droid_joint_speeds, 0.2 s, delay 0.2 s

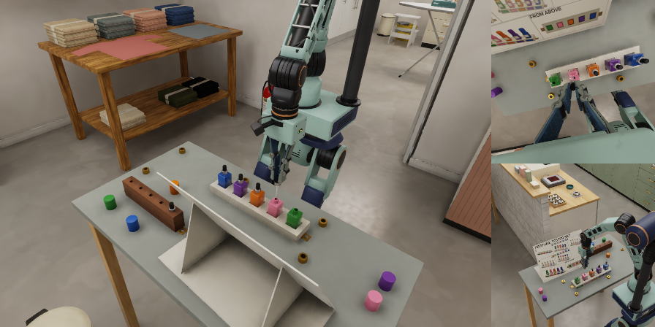R joints -49 21 -28 119 15 44 11, 403 171 177, 0 0 -100, 1 -100 0, 11. Torso joints 407. Base. Camera 994 540 701, -63 -52 -58, -65 76 2

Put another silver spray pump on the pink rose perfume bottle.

[-0.01, 0.00, 0.00, 0.01, 0.00, -0.01, 0.01, 1.00, 0.000, 0.000, 0.000, 0.00]
